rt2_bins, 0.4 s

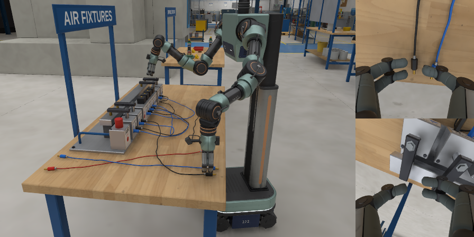R 599 -247 181, 32 -24 -92, -9 96 -28, 23, tips 0 -21 130, 12 19 131, -12 20 131. L 381 724 21, 0 0 -100, -17 -99 0, 23, tips 0 21 129, 12 -20 131, -12 -19 131. Base. Camera 571 1624 584, -8 -93 -37, -100 9 -1

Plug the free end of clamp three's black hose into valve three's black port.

0 128 128 128 128 128 128 208 128 128 128 128 128 128 128 128 128 128 128 108 127 128 130 208 128 128 128 128 128 128 128 128 128 128 128 128
